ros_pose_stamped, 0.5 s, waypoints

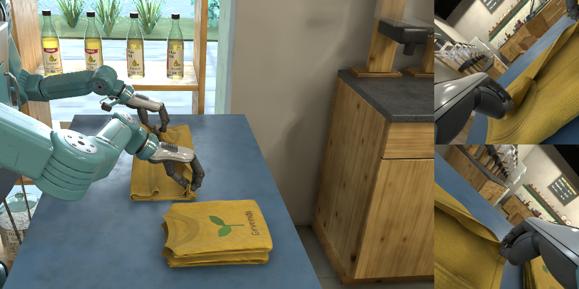R 544 24 829, 28 -1 -96, 96 1 28, 0, tips 17 44 121, 21 59 126, 5 58 125. L 472 328 832, 28 0 -96, -96 0 -28, 0, tips 19 -45 122, 20 -59 126, 5 -49 122. Base. Camera 477 -919 1417, 13 89 -45, 99 -12 5
right_pose: {position: {x: 0.5441, y: 0.0239, z: 0.8289}, orientation: {x: 0.698, y: 0.702, z: 0.099, w: 0.103}}
right_gripper: {position: 0.0000}
right_thumb: {thumb_x: 0.0171, thumb_y: 0.0439, thumb_z: 0.1215}
right_index: {index_x: 0.0212, index_y: 0.0587, index_z: 0.1255}
right_middle: {middle_x: 0.0047, middle_y: 0.0580, middle_z: 0.1249}
left_pose: {position: {x: 0.4723, y: 0.3281, z: 0.8321}, orientation: {x: -0.699, y: 0.701, z: -0.099, w: 0.101}}
left_gripper: {position: 0.0000}
left_thumb: {thumb_x: 0.0189, thumb_y: -0.0451, thumb_z: 0.1220}
left_index: {index_x: 0.0201, index_y: -0.0586, index_z: 0.1258}
left_middle: {middle_x: 0.0046, middle_y: -0.0489, middle_z: 0.1217}
base: {forward: 0.0000, left: 0.0000, turn_left: 0.000}

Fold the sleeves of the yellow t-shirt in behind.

right_pose: {position: {x: 0.5415, y: 0.0247, z: 0.8291}, orientation: {x: 0.699, y: 0.703, z: 0.090, w: 0.095}}
right_thumb: {thumb_x: 0.0161, thumb_y: 0.0499, thumb_z: 0.1195}
right_index: {index_x: 0.0202, index_y: 0.0487, index_z: 0.1215}
right_middle: {middle_x: 0.0047, middle_y: 0.0540, middle_z: 0.1229}
left_pose: {position: {x: 0.4688, y: 0.3286, z: 0.8299}, orientation: {x: -0.701, y: 0.702, z: -0.092, w: 0.091}}
left_thumb: {thumb_x: 0.0171, thumb_y: -0.0521, thumb_z: 0.1190}
left_index: {index_x: 0.0207, index_y: -0.0466, index_z: 0.1218}
left_middle: {middle_x: 0.0046, middle_y: -0.0519, middle_z: 0.1237}
base: {forward: -0.0003, left: -0.0008, turn_left: 0.000}
